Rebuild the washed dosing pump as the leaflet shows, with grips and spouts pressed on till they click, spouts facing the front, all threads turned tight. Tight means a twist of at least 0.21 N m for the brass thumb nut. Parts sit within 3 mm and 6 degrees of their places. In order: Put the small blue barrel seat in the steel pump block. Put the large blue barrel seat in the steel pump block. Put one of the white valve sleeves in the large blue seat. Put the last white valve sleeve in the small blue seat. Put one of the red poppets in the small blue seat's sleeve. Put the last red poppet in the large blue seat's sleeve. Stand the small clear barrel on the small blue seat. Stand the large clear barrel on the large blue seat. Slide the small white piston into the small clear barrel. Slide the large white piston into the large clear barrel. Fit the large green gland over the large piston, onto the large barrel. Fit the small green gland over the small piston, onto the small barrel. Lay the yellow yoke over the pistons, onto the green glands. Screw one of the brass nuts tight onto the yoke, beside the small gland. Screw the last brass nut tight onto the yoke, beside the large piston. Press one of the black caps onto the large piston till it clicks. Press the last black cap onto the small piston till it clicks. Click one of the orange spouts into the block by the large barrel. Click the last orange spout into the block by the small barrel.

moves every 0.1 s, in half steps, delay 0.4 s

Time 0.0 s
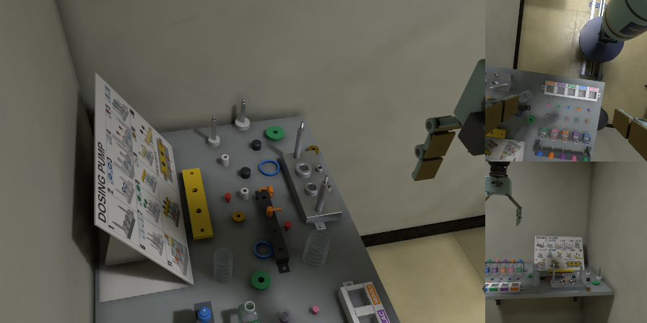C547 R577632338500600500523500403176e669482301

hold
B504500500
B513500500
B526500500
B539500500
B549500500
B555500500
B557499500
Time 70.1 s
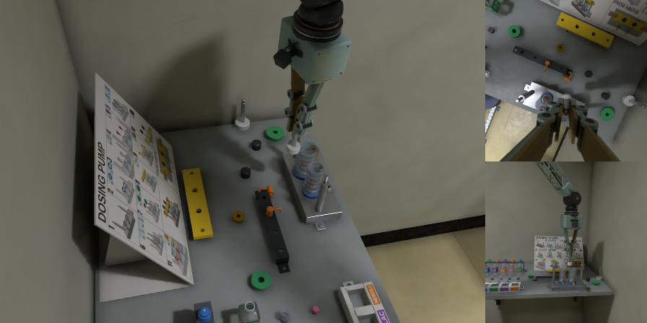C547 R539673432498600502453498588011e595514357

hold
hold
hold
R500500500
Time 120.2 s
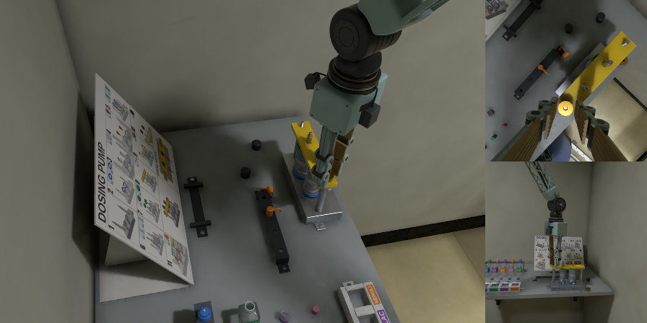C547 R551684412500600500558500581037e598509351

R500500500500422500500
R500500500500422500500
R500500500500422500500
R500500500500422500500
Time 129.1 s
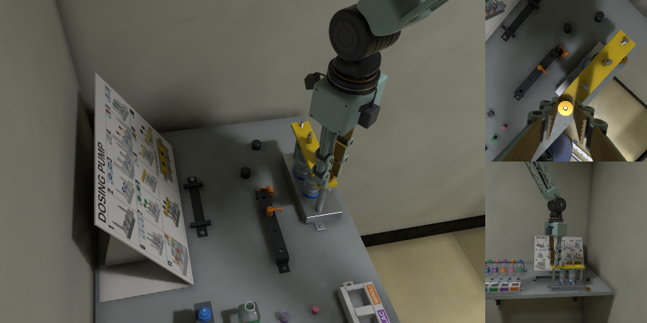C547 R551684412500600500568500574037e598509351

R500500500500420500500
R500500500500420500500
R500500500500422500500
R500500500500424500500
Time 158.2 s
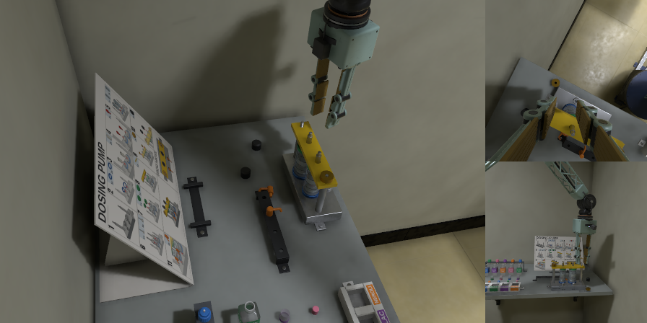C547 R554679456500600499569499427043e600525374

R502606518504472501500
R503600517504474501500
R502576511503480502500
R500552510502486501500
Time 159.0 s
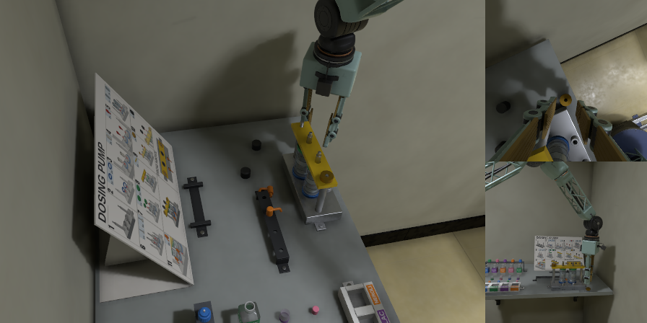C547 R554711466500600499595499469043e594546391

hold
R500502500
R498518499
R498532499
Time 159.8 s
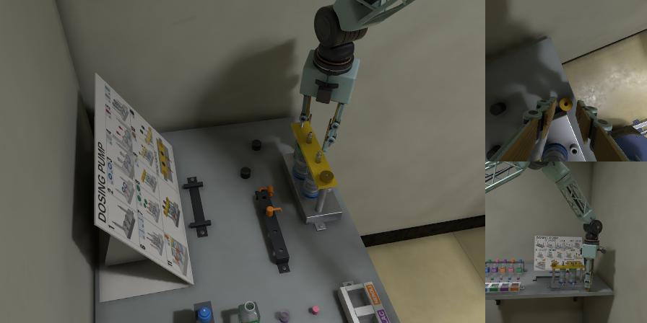C547 R554715466500600500596500471043e593548392

hold
R500500500500500500475
hold
hold
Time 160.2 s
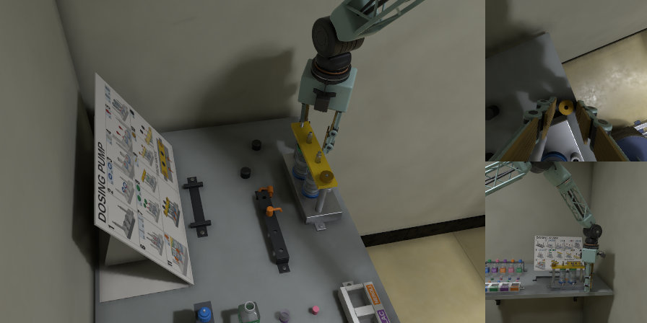C547 R554719466500600500596500471043e593550393

hold
hold
hold
hold
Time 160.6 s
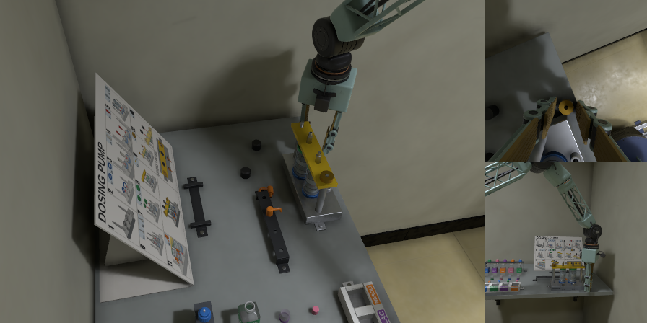C547 R554719466500600500596500471029e593550393

hold
R500480500
R500456500
R500426500
R498412499498498499500
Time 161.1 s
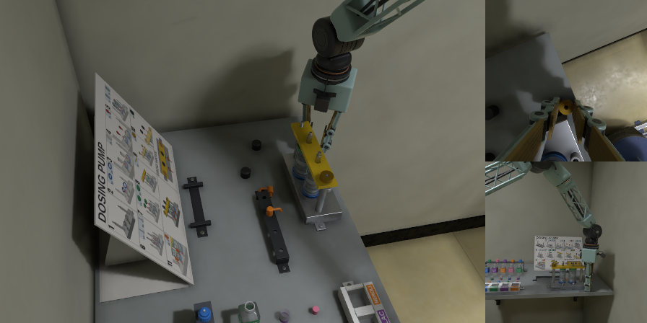C547 R554719466500600500596500471028e593550393

R495400494498492499500
R491398492498488499500
R490396490498486499500
R488400489498484499500
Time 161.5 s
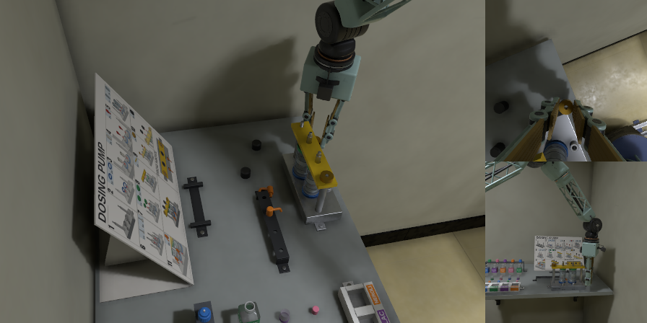C547 R554705466500600501596501472028e596541388

R478422480498470499500
R466448469498454499500
R459476464498446499500
R462496467498448499500
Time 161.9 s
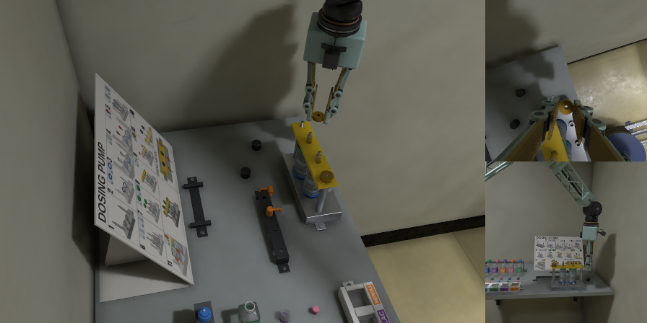C547 R551680463500600501599501485028e599529378

R471512475497460501500
R480518484499474502500
R490514493499488502500
hold
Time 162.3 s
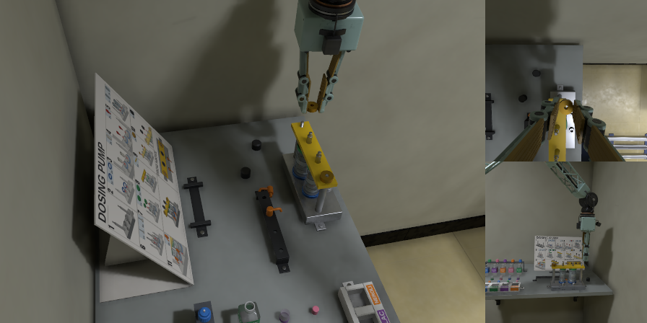C547 R543676456501600501597499524028e595526372

hold
R501508498
R501518498
R500520500
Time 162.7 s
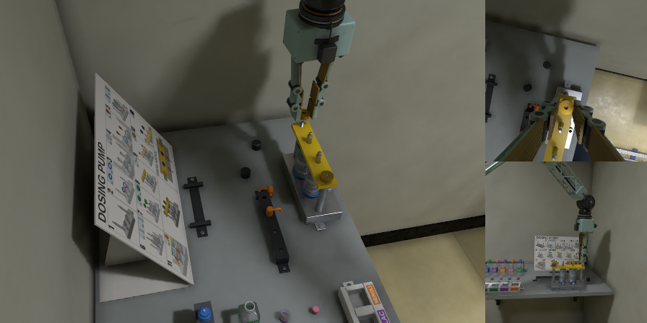C547 R541678454500600500595500531028e594527372

R500518500
R498516499
R500516500
R500510500
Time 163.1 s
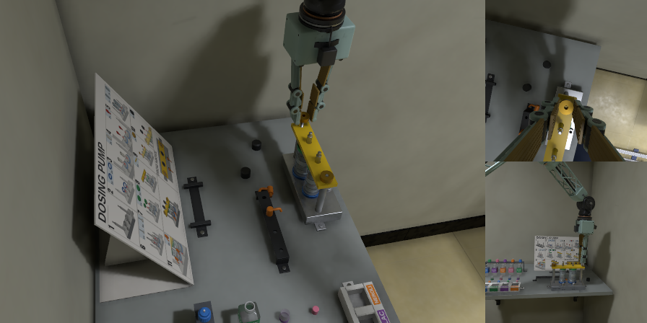C547 R541681454500600500595500531028e593528373

hold
hold
R500504500500534500500
R500504500500568500500
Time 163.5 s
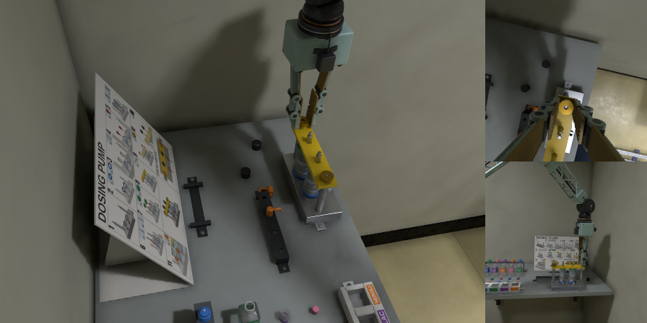C547 R541684454500600500595500531028e592529374

R498504499500582500500
R498504499500582500500
R500504500500582500500
R500504500500582500500
R500504500500582500500
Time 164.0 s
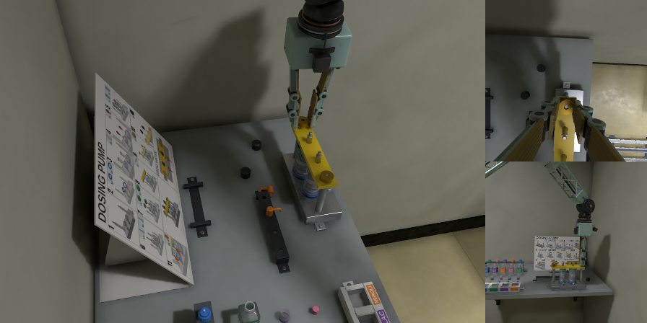C547 R541684454500600500600500491028e592529374

R500504500500582500500
R500504500500582500500
R501504498500582500500
R501504498500582500500
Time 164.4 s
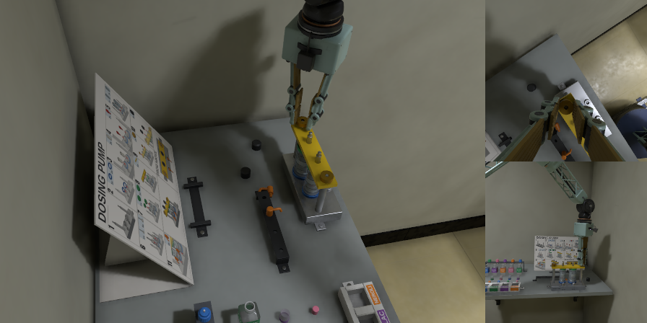C547 R541684454500600500575500434028e592529374

R501504498500582500500
R501504498500582500500
R501504498500582500500
R501504498500582500500
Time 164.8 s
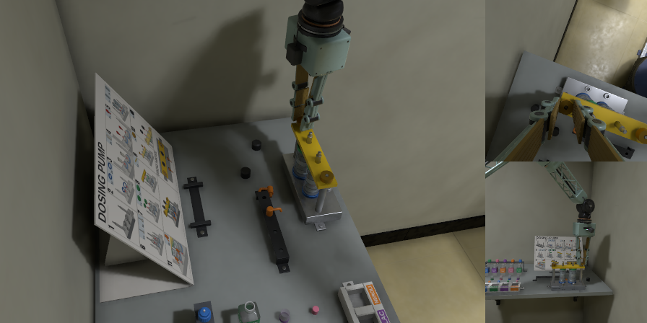C547 R541684454500600500523500403028e592529374

R501504498500582500500
R501504498499582502500
R501504498499582502500
R501504498498582499500
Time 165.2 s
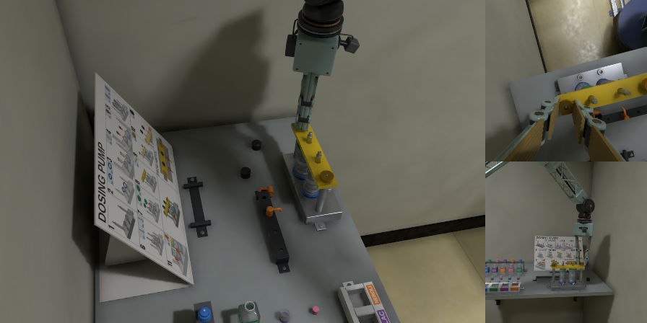C547 R541684454500600500462500408028e592529374

R499504497498582499500
R499504497497582501500
R499502497499582502500
R499502497499582502500
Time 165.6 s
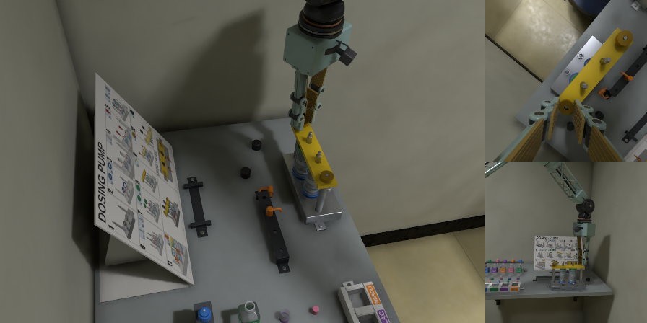C547 R541684454500600501415500447028e592529374

R499502497500582500500
R499502497499582502500
R499502497499582502500
R499502497499582502500
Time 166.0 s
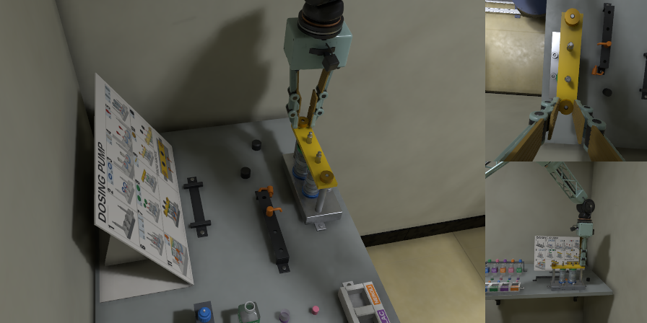C547 R541684454500600500400500507028e592529374

R499502497500582500500
R499502497499582502500
R499502497499582502500
R498502499499582502500
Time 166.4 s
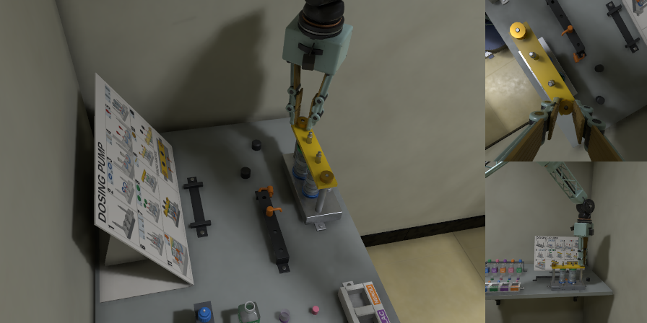C547 R541684454500600500418500558028e593529374

R498502499498582499500
R498502499500582500500
R498502499500582500500
R498502499499582502500
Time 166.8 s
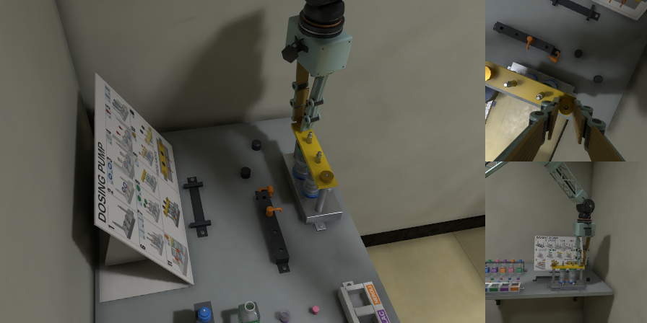C547 R541684454499600500468500595028e593529374

R498502499499584502500
R498502499500582500500
R498502499500562500500
R498502499500530500500
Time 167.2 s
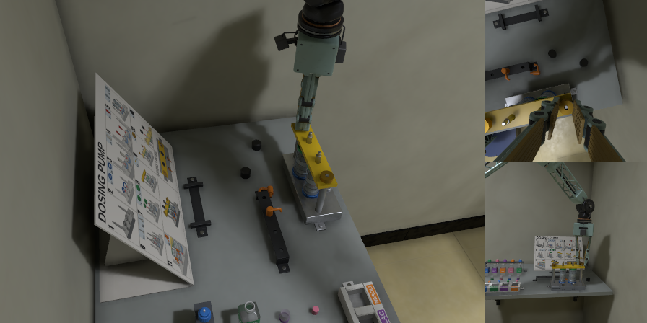C547 R541684454500600500536500593028e592529374

hold
hold
R498502499499500502510
R498502499500500500509
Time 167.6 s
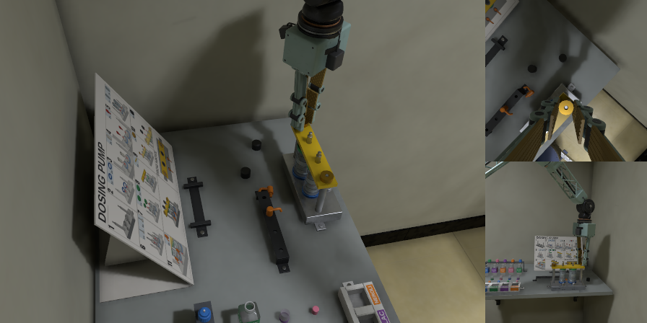C547 R541684454500600500573500569028e592529374

R498502499500500500500
hold
R502498501500494500500
R500498500500466500500
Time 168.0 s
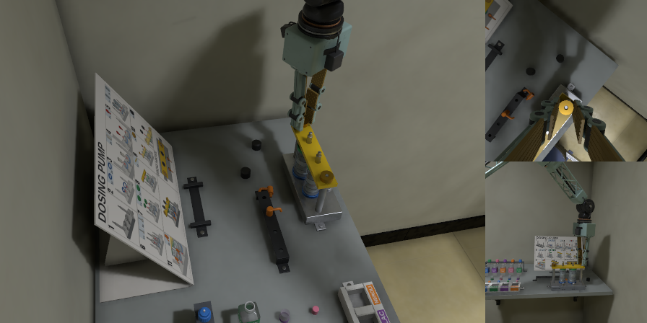C547 R541684454500600500573500568037e592529374

R500500500500438500500
R500500500500424500500
R500500500500422500500
R500500500500422500500
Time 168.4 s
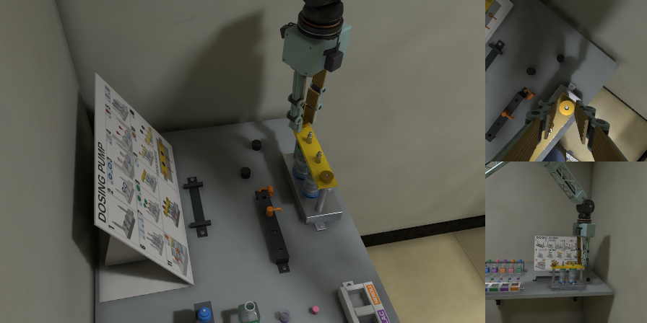C547 R541684454500600500569500572038e592529374

R500500500500422500500
R500500500500422500500
R500500500500422500500
R500500500500422500500
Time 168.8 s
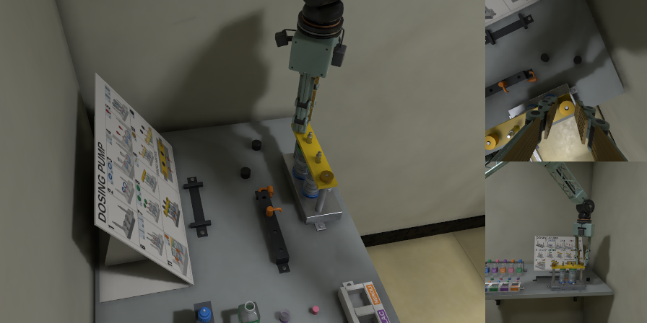C547 R541684454500600500519500598038e592529374

R500500500500422500500
R500500500500422500500
R500500500500422500500
R500500500500422500500
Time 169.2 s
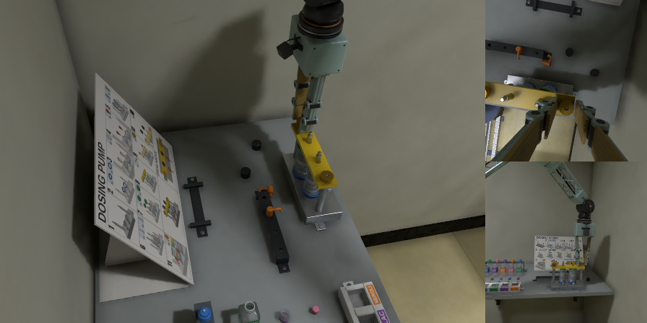C547 R541684454500600500460500591038e592529374

R500500500500422500500
R502500501500422500500
R502500501500422500500
R500500500500422500500
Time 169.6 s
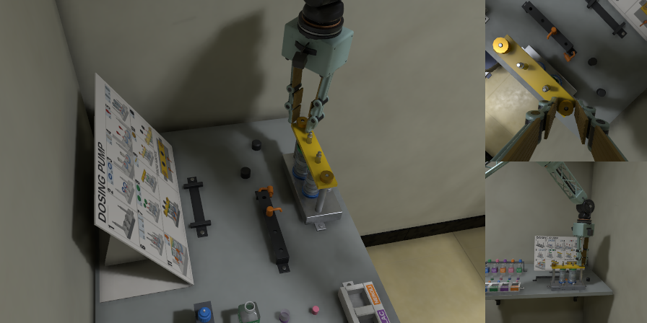C547 R541684454500600500411500546038e592529374

R498500499500422500500
R500500500500422500500
R500500500500422500500
R500500500500422500500
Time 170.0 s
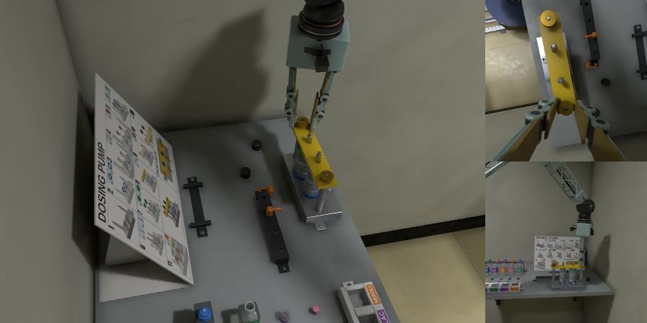C547 R541684454500600500401500487038e593529374

R500500500500422500500
R500500500500422500500
R500500500500422500500
R500500500500422500500
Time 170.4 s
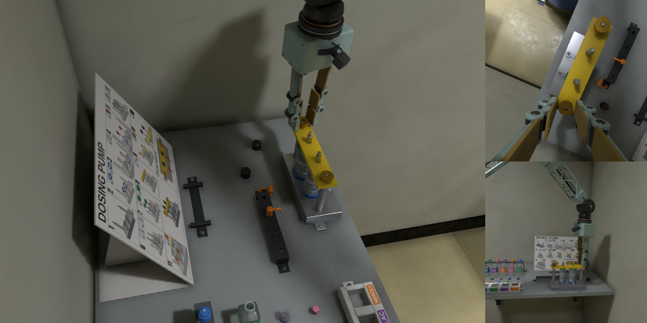C547 R541684454500600499426499433038e592529374

R500500500500422500500
R500500500500422500500
R500500500502422501500
R500500500502422501500
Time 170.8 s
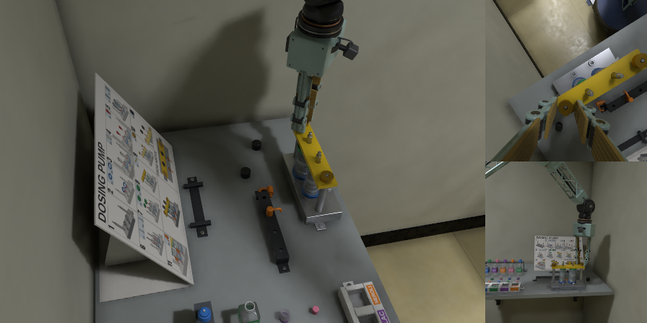C547 R541684454500600499477499403038e592529375

R501500498500424500500
R500500500500422500500
R500500500500422500500
R500500500500422500500
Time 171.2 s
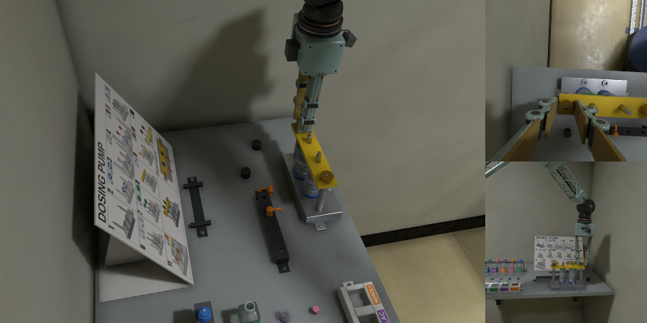C547 R541684454500600500529500404038e592529374

R500500500500422500500
R500500500500422500500
R500500500500422500500
R500500500500422500500
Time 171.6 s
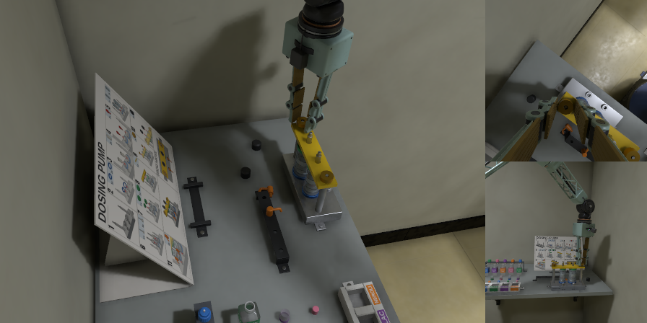C547 R541684454500600500578500438038e592529374

R500500500500422500500
R500500500502428501500
R500500500500456500500
hold
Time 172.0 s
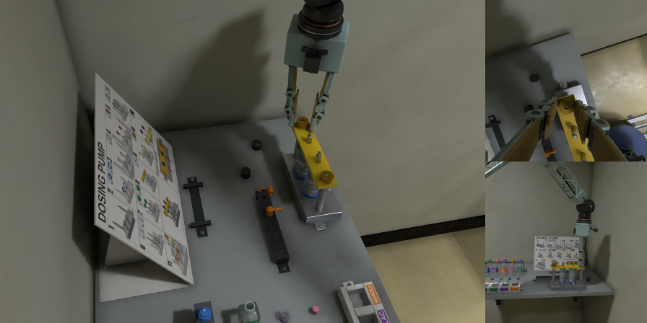C547 R541684454500600500600500493038e592529374

hold
R500502500500500500480
R500500500
hold
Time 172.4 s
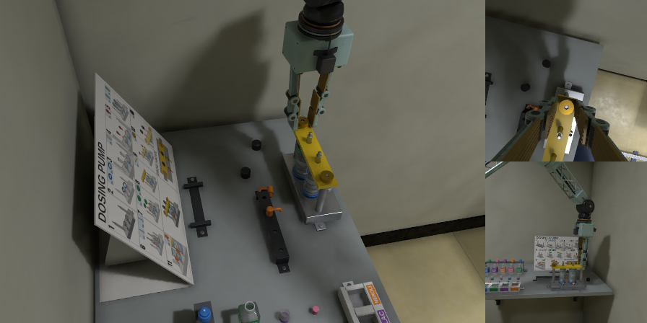C547 R541684454500600500593500536038e592529374

hold
hold
hold
R500500500500506500500
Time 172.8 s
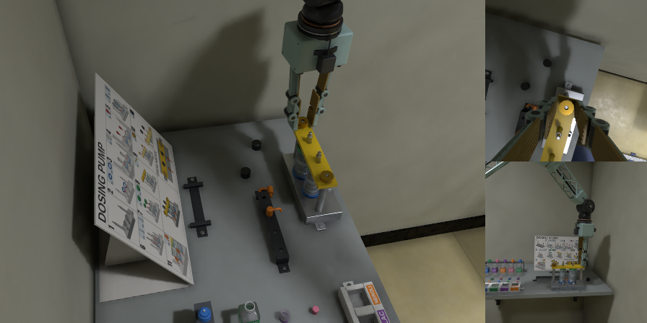C547 R541684454500600500593500536029e592529374

R500500500500534500500
R500500500500564500500
R500498500500576500500
R500498500500578500500
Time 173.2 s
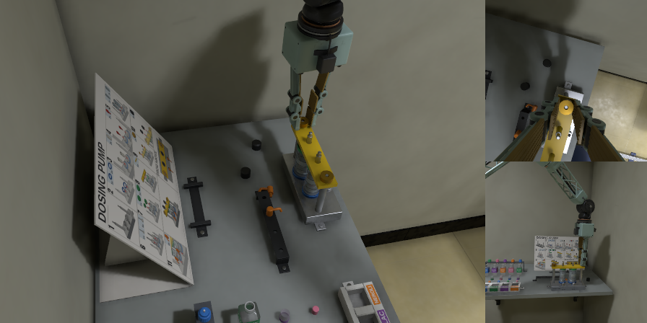C547 R541684454500600500595500531028e592529374

R500498500500578500500
R500498500500578500500
R500498500500578500500
R500498500500578500500
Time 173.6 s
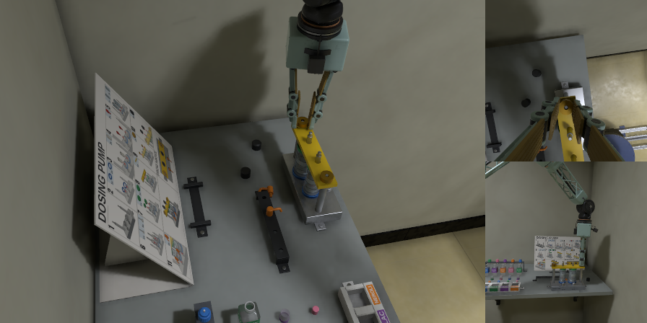C547 R541684454500600500598500481027e592529374

R500498500500578500500
R501498498500578500500
R501498498500578500500
R501498498500578500500
